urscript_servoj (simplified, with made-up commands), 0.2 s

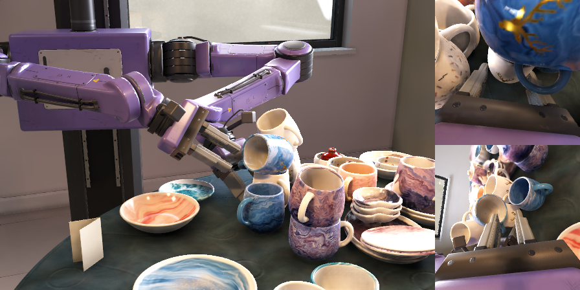R joints 95 -14 82 56 117 37 9, 510 325 123, 8 84 -53, 59 -47 -66, 30. L joints 109 82 54 137 -4 107 75, 458 395 23, 55 54 -64, 72 -69 3, 70. Torso joints 547. Camera 1350 237 414, -95 8 -30, 8 100 0
right: servoj([1.6528, -0.2361, 1.4353, 0.9692, 2.0334, 0.6395, 0.1558])
right: rq_move(174)
left: servoj([1.8947, 1.4386, 0.9438, 2.3847, -0.0777, 1.8675, 1.3092])
left: rq_move(65)
set_torso([0.547])

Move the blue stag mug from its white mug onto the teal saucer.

right: servoj([1.6936, -0.2246, 1.3714, 1.0268, 2.0331, 0.5306, 0.4549])
left: servoj([1.8951, 1.4399, 0.9438, 2.3875, -0.0822, 1.8697, 1.3099])
left: rq_move(68)
